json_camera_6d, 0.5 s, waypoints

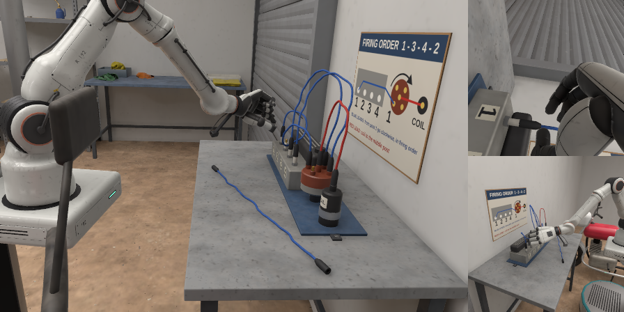R 159 -116 1328, 88 43 21, 5 -51 86, 14, tips 24 41 154, 25 92 157, 9 62 105, -14 57 94, -30 55 85. Base. Camera 474, 4 -94 -33
{"arm": {"position": [0.159, -0.116, 1.328], "rotation": [-0.478, 0.744, 0.466, 0.048, -0.508, 0.860], "gripper": 0.014, "thumb": [0.024, 0.041, 0.154], "index": [0.025, 0.092, 0.157], "middle": [0.009, 0.062, 0.105], "ring": [-0.014, 0.057, 0.094], "little": [-0.030, 0.055, 0.085]}, "base": [0.000, 0.000, 0.000]}

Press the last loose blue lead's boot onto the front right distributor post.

{"arm": {"position": [0.136, -0.120, 1.310], "rotation": [-0.734, 0.204, 0.648, 0.422, -0.611, 0.670], "gripper": 0.014, "thumb": [0.024, 0.041, 0.154], "index": [0.024, 0.092, 0.156], "middle": [0.009, 0.062, 0.105], "ring": [-0.014, 0.057, 0.093], "little": [-0.029, 0.055, 0.085]}, "base": [0.000, 0.000, 0.000]}
